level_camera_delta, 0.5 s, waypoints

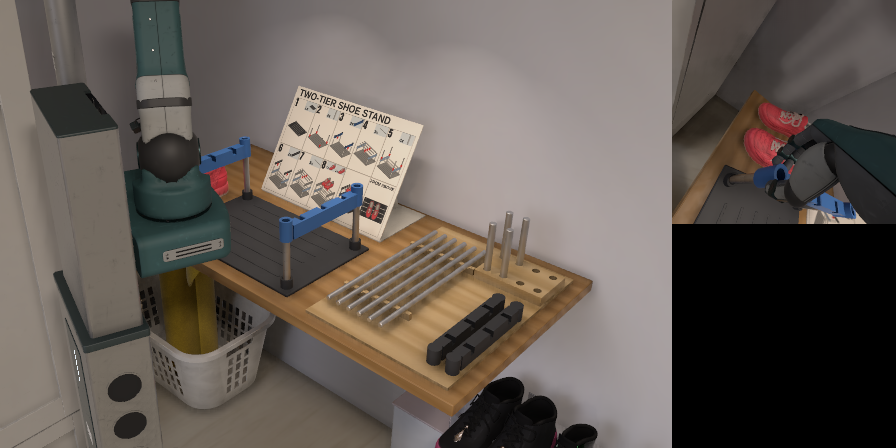R -379 747 1645, 22 98 -1, -48 12 87, 20, tips 15 26 124, 24 60 126, 6 63 125. Base. Camera 929, 1 48 88, 100 -2 0

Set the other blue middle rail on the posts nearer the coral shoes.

R501507501500500500499t500499500i500500500m500500500 B500500500
